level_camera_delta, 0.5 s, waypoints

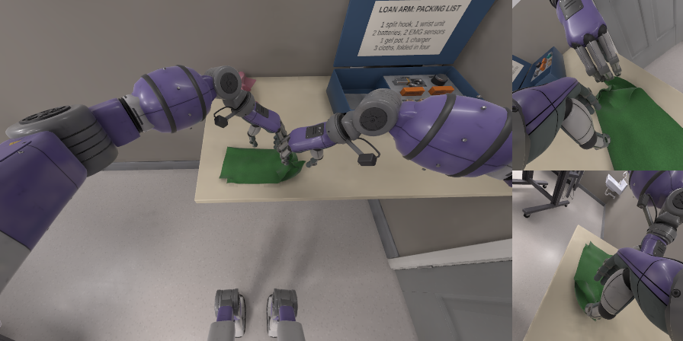R 114 443 282, 1 100 6, -98 0 21, 45, tips 15 17 124, 21 77 125, 4 77 125, -13 77 121. L 29 469 364, 1 100 0, -100 1 3, 48, tips 15 -16 124, 21 -78 125, 4 -79 125, -13 -78 122. Base. Head 0 60. Camera 1288, 0 87 50, 100 0 0

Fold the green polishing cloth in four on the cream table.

R422524492502481502500t500500500i500500500m500500500r500500500 L500525500500500499501t500500500i500500500m500500500r500500500 B500500500
